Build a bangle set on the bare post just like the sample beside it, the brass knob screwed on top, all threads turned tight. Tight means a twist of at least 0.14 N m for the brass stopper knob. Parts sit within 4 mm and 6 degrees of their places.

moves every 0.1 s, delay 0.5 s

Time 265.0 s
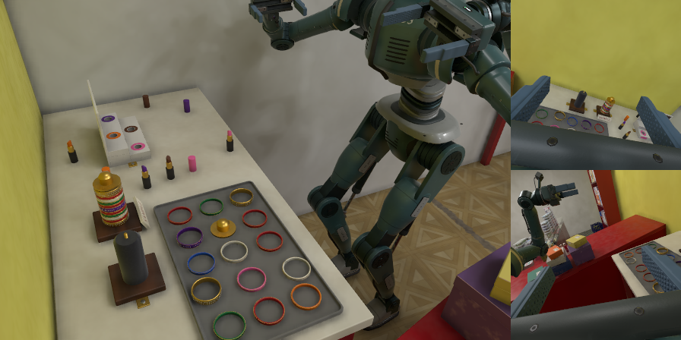C536 R516575532526508404403507475110e523624635 L558553420406510468466481592110e647611423

hold
B504499502
B513497508
B527494516
B541491524
B552489531
B559488536
B563488538
B563488537
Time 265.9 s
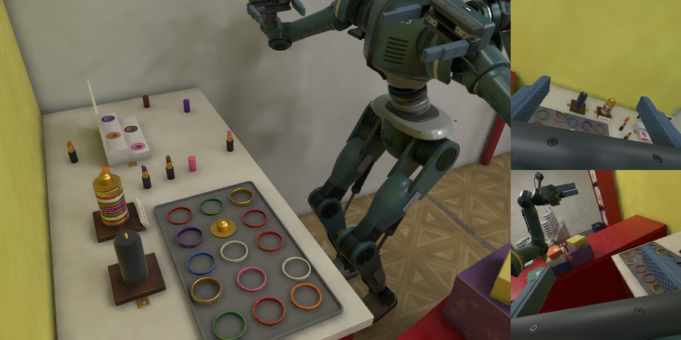C536 R514575530527507404404507473110e520624634 L558552419406510466465481592110e646611423

B561488536
B555489533
B545491528
B533493521
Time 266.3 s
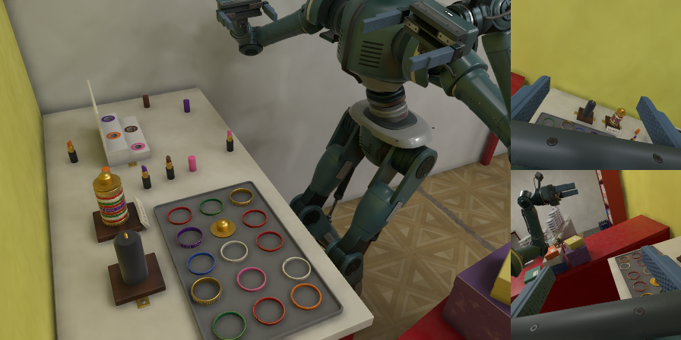C536 R494575516536508407407507465110e494624621 L548553409410510458457481588110e637611421

B520495512
hold
hold
hold
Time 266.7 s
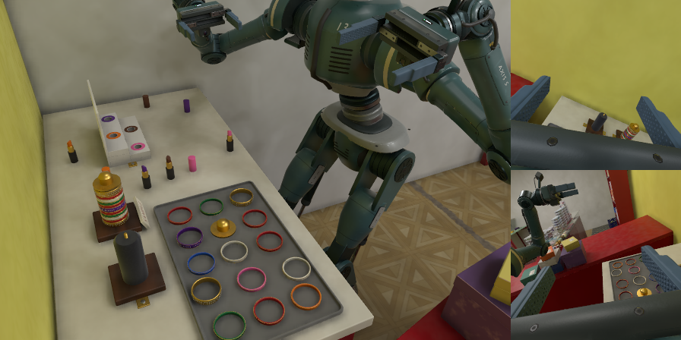C536 R473575497545507411411507455110e462624602 L538553397415511449448481583110e625611418

hold
hold
hold
hold
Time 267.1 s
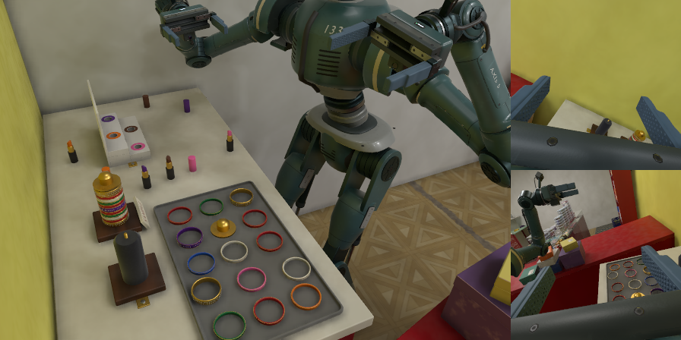C536 R468575492548507413412507453110e450624593 L535553393416511446445481582110e621611416

hold
hold
L500500499
L499498496501499502500
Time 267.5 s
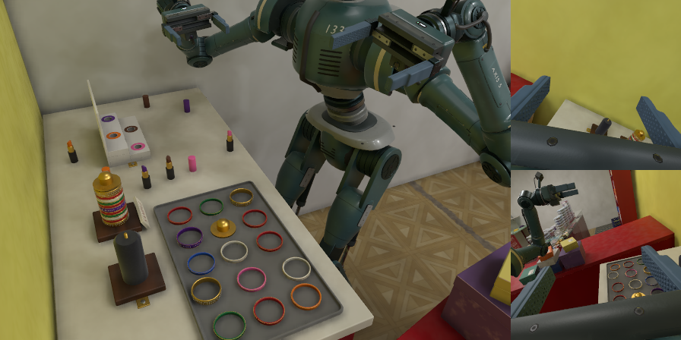C536 R468575492548507412412507453110e451624594 L536553393416510447446481582110e621611417

L498496490501498505500
L496493483502496507500
L495491477502495510500
L494490472502494512500e493505498
L493490467502494514500e489508497
L492490464501493516500e489507497
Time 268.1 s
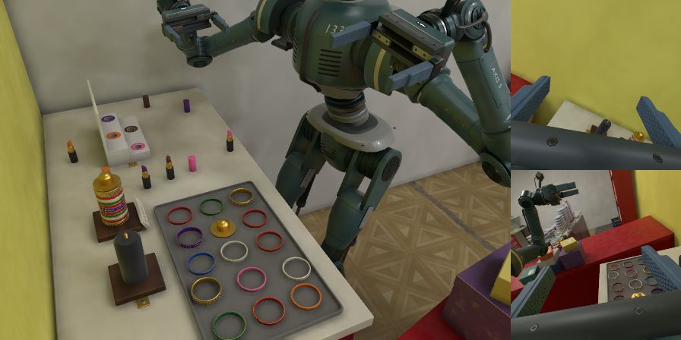C536 R468575492548508412412507453110e451624594 L535552392416509446445479581110e621611416

L491492462500493516500e491507498
L489494461498493516500e489507498
L486497462496494516500e487507497
L481501467494496514500e486508497
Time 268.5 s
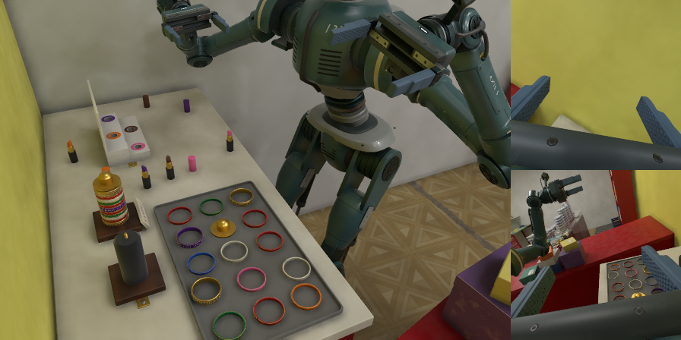C536 R468575492548508412412507453110e451624594 L533549382420499440443469576110e620611416

L475505472492498511500e486508497
L469510479490501508500e484506497
L462517488488505504500e484506497
L455524498487508500500e484506497
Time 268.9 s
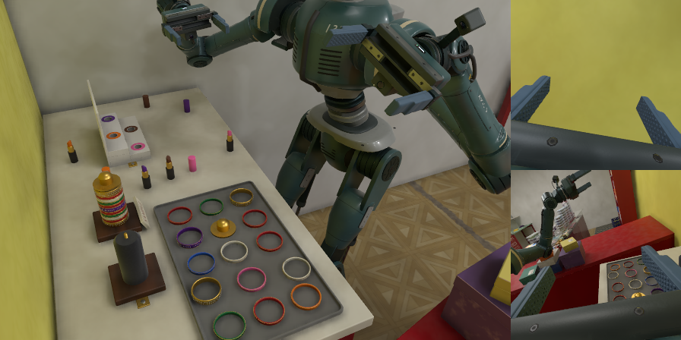C536 R468575492548508412412507453110e451624594 L529546366429481433445457571110e615614415

L448533507486511496500e483505497
L444543515486515492500e483504498
L441555523487518487500
L442565528489520482500
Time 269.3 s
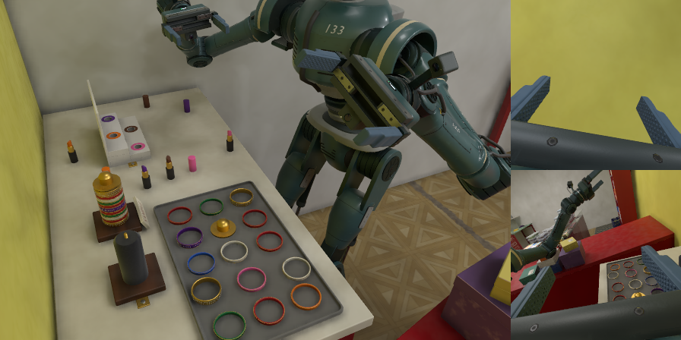C536 R468575492548508412412507453110e451624594 L518549355433463436450458576110e609616413

L446574532490520478500e485500497
L454581533492520475500e485500497
L462589533494520472500e485500498
L475588529496518471500e487496497
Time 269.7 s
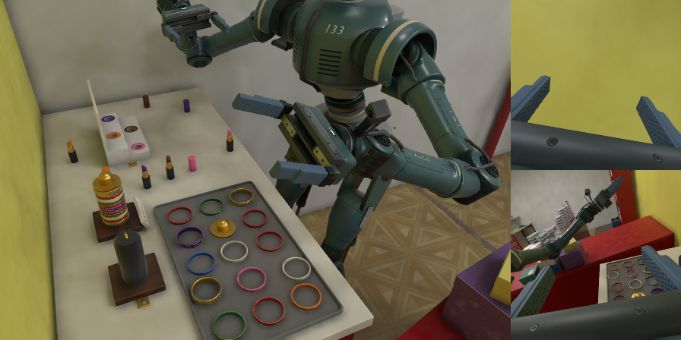C536 R468575492548508412412507453110e451624594 L495564359420458457463478590110e602618412

L485588526497515471500e489497498
L494581521497512472500e489497498
L501573516498510473500e490496498
L507564511499508475500e492497499
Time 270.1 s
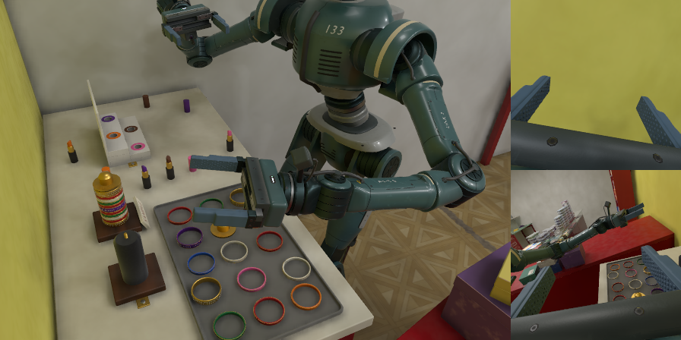C536 R468575492548508412412507453110e451624594 L474596372402483487487498599110e595619411

L510553507499506479500
L510541504499504484500
L509529502499503488500
L506517502499502492500
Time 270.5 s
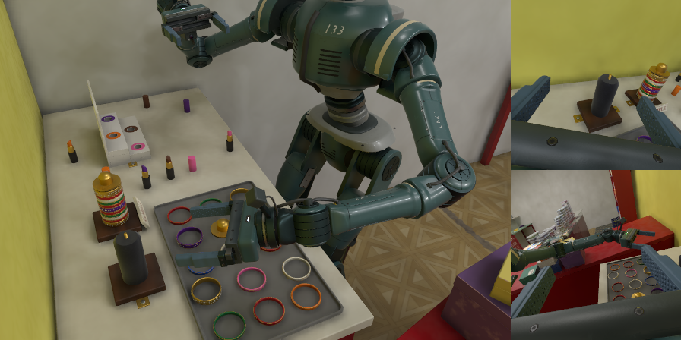C536 R468575492548508412412507453110e451624594 L468631382403524508509503600110e590619411

L503507501
hold
hold
hold
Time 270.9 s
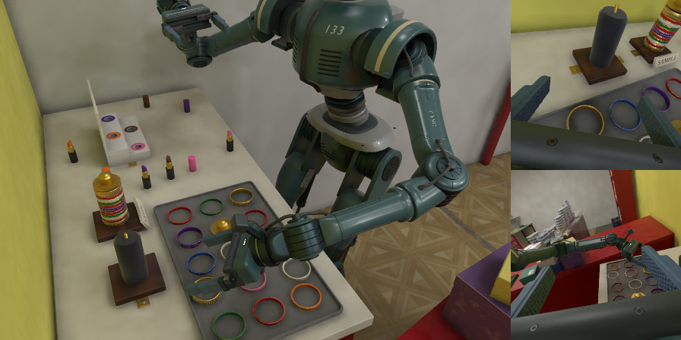C536 R468575492548508412412507453110e451624594 L472652385414550515517500599110e586618410

L499504499500500500465
L499509498
L500512499
L500512499
L500512499
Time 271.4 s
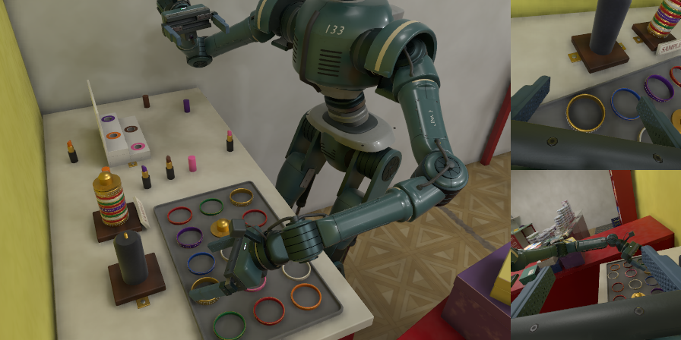C536 R468575492548508412412507453110e451624594 L473655385417554515518500598110e586617410

L499512498
L499512498
L499512499
L500512499
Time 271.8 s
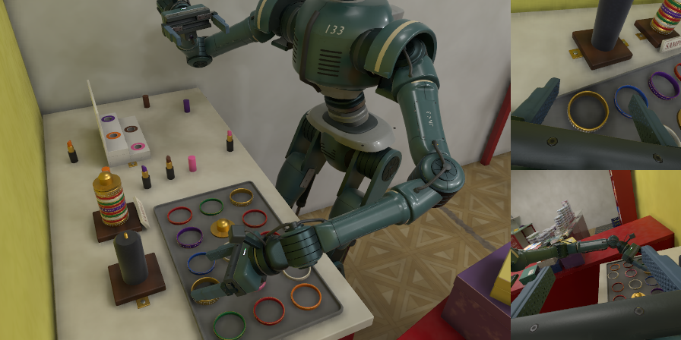C536 R468575492548508412412507453110e451624594 L473659385417554515518500598083e585618410

L500511500
L500508500
hold
hold
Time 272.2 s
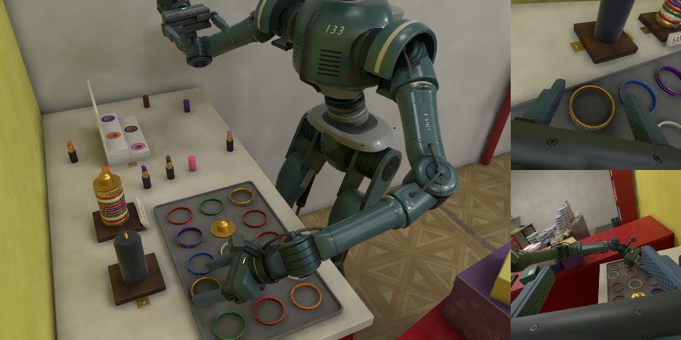C536 R468575492548508412412507453110e451624594 L473664384417554516518500598075e583621411

L501500500500500500481
hold
hold
hold
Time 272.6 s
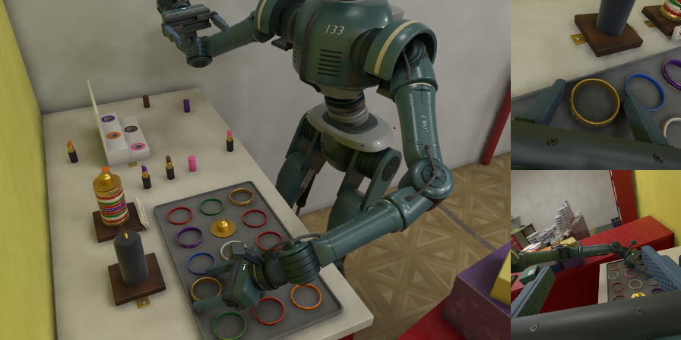C536 R468575492548508412412507453110e451624594 L473668384417554516518500598075e582623413

hold
hold
L499489500
L498477501
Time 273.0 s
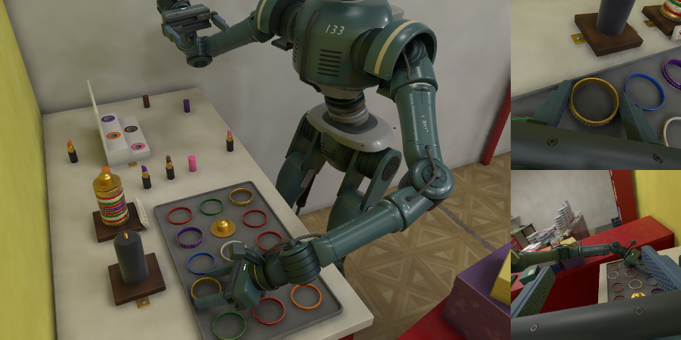C536 R468575492548508412412507453110e451624594 L473667384417554515518500598061e582623413

L494464501500498500500
L488458503500496500500
L479455504500494500500
L472457506500492500500
L468460507500491500500
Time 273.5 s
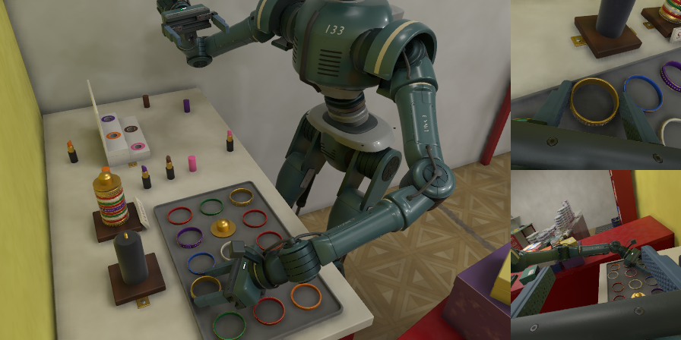C536 R468575492548508412412507453110e451624594 L473665384417554515518500598060e582623412

L467462508500491500500
L464469509500491500500
L461478509500491500500
L460488509500492501500
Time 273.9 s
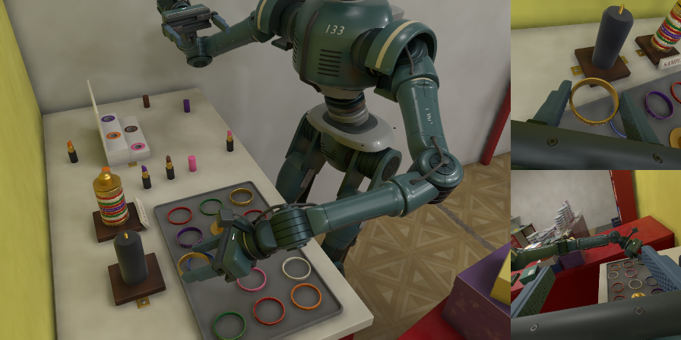C536 R468575492548508412412507453110e451624594 L466648385416554510512500599060e582615409

L461495509500492501500
L469499507500494500500
L478500505500496500500
L489501502
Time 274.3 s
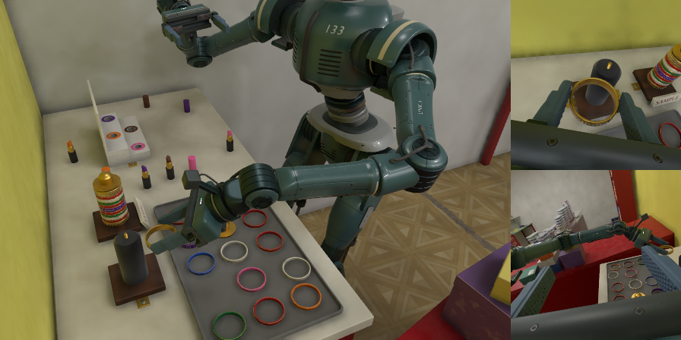C536 R468575492548508412412507453110e451624594 L452634388416554499499500600060e573607408

L496500501500499500500
hold
hold
L501508501
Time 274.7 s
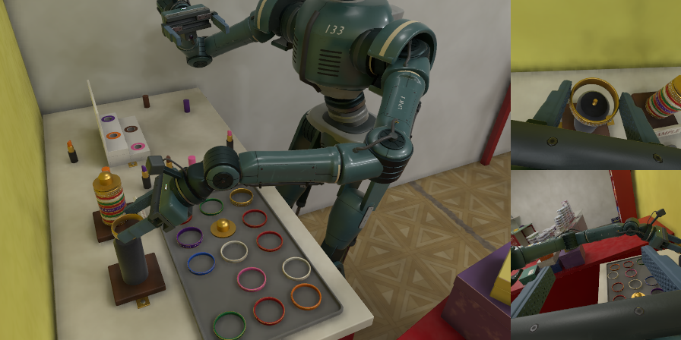C536 R468575492548507412412507453110e451624594 L437631392416554491489500599060e558604411

L502516501
L502519501
L501517500
L500519500
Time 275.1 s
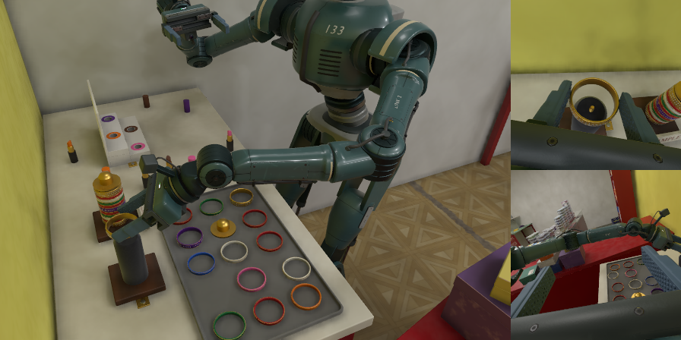C536 R468575492548508412412507453110e451624594 L435631392416554490488500599060e555604412

L500524500
L500531500
L500535500
L500537501
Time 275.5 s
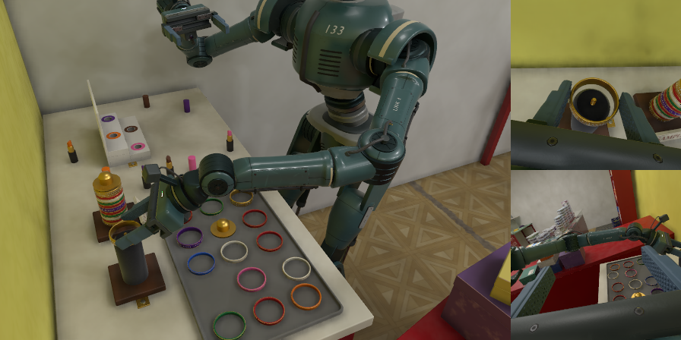C536 R468575492548508412412507453110e451624594 L436637392416554490488500599060e556606413

L500537500
L500531500
L500523500500499500515
L500512499
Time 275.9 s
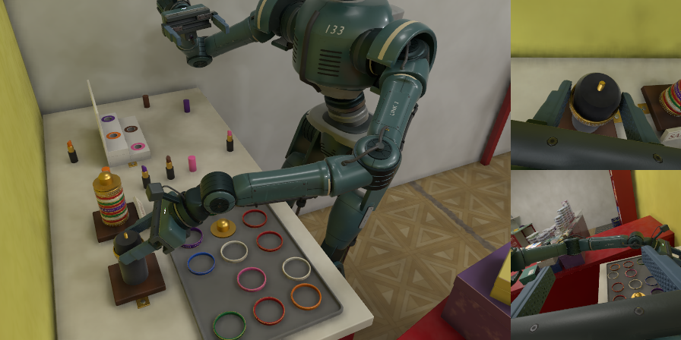C536 R468575492548508412412507453110e451624594 L436648392416554490488500599060e555611414

hold
hold
hold
hold
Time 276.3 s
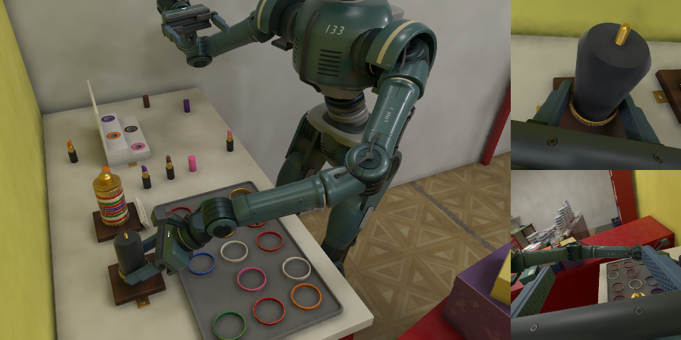C536 R468575492548508412412507453110e451624594 L436663392417554490488500599060e553618418

L512495502
L525489504
L538484510500501500500
L541483520501503500500
L531489537501508499500
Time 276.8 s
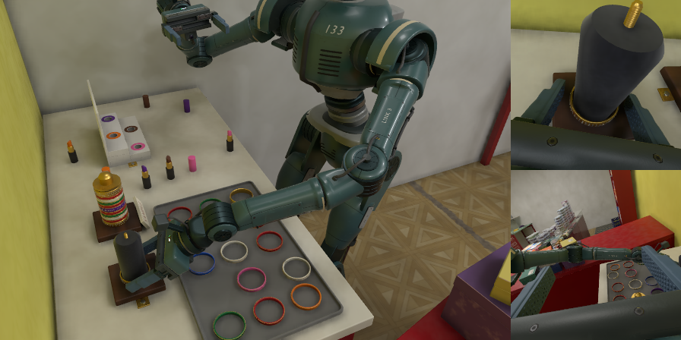C536 R468575492548508412412507453110e451624594 L436664392417554489487500599075e552619419

L515496552500514498500
L505501561500517498500
L501502563500518498500e497498500
L501502562500517498500e492498501
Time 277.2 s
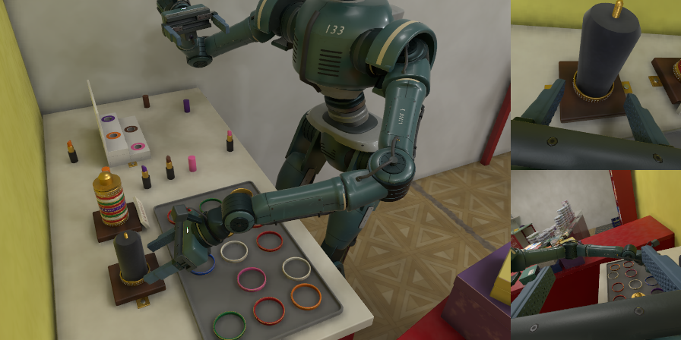C536 R468575492548507412412507453110e451624594 L447660395416554490488501599075e563617413

L500501557500516498500
L501502546500513498500
L500502532500509499500
L501501516500505499500
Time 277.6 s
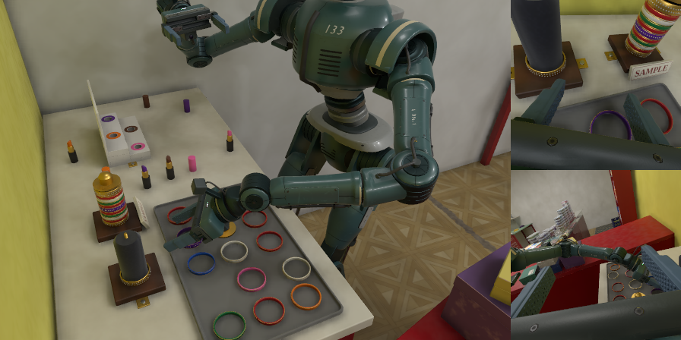C536 R468575492548507412412507453110e451624594 L453658416417556505507500600075e573617411

hold
hold
hold
L496507500
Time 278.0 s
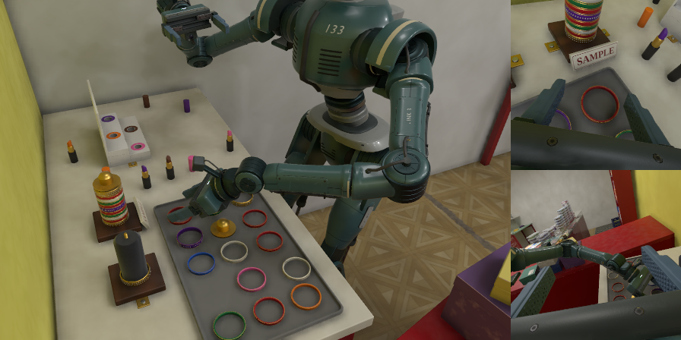C536 R468575492548507412412507453110e451624594 L453659438421558522527501596075e570617411

L494514500
L494518501
L496516500
L498513500
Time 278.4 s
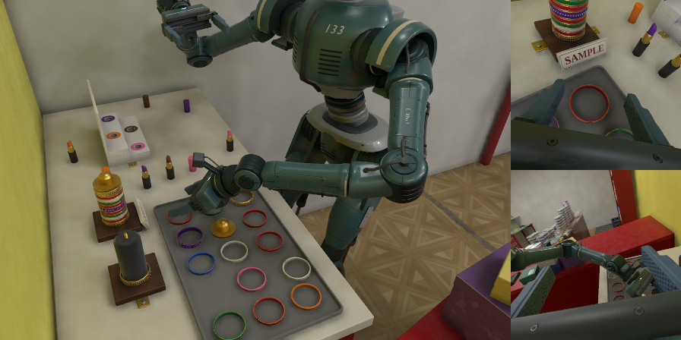C536 R468575492548508412412507453110e451624594 L453659440423559524530500595075e569617412

L500510499
L500506500
hold
hold
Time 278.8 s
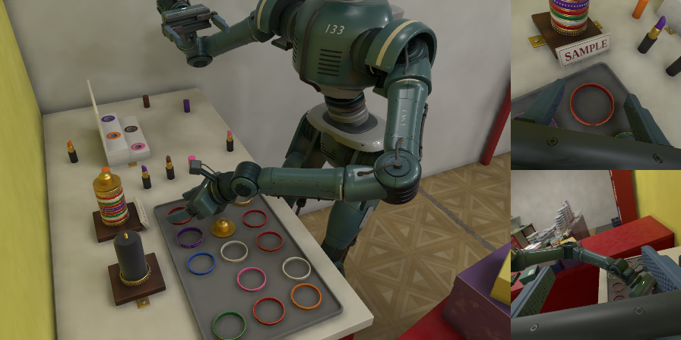C536 R468575492548508412412507453110e451624594 L451664440423559524530500595075e567619413

L500500499500500500481
hold
hold
hold
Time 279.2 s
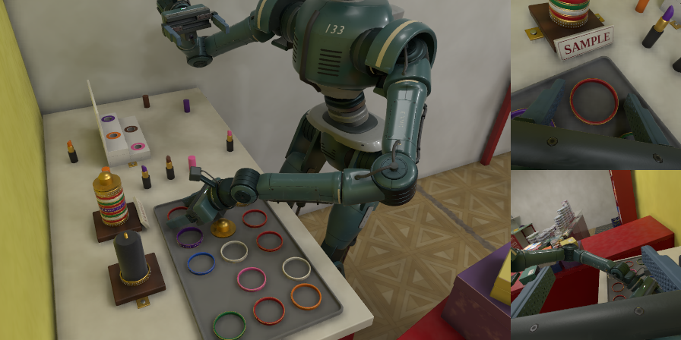C536 R468575492548508412412507453110e451624594 L451668440423558524530500595075e566621414

hold
hold
L500488500
L499475498500499500500
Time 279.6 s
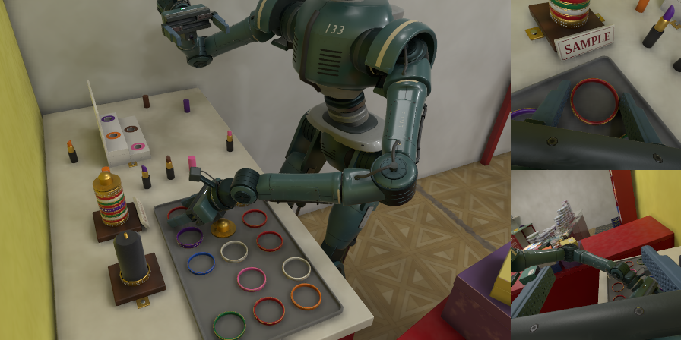C536 R468575492548508412412507453110e451624594 L451668440423558524530500595060e566621414

L496462489500497500500
L493458479500494500500
L489458468500491500500e497480493
L487463461500489500500e495479494
L486464457500488500500
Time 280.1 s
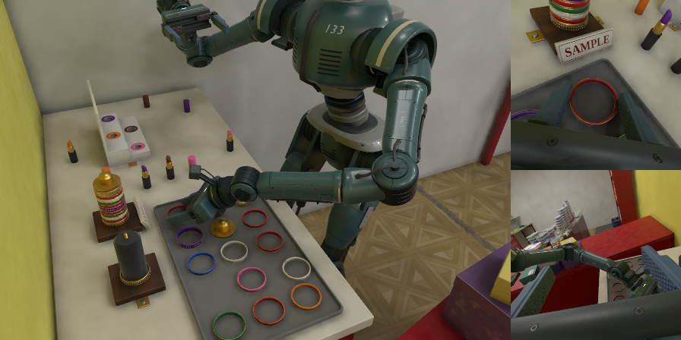C536 R468575492548508412412507453110e451624594 L451665440422558524530500595059e566620414

L486466456500488500500
L485472454500488500500
L484479453500488500500
L485488453500489501500
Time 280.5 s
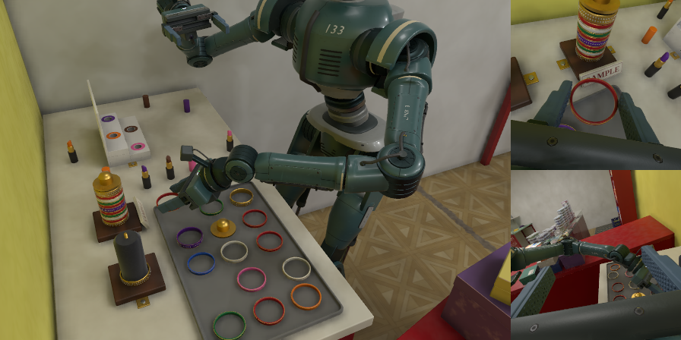C536 R468575492548507412412507453110e451624594 L448648430421558516520500598059e566613411

L486494456499490501500
L489500463499491500500
L491500475500494500500
L495500486500496500500
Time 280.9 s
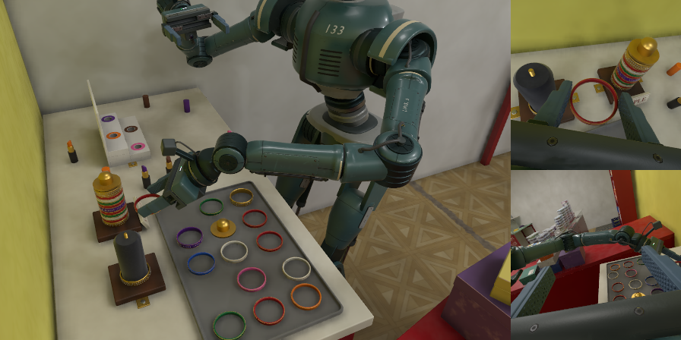C536 R468575492548508412412507453110e451624594 L442635411419559503503500600059e562606410

hold
hold
hold
L500508500
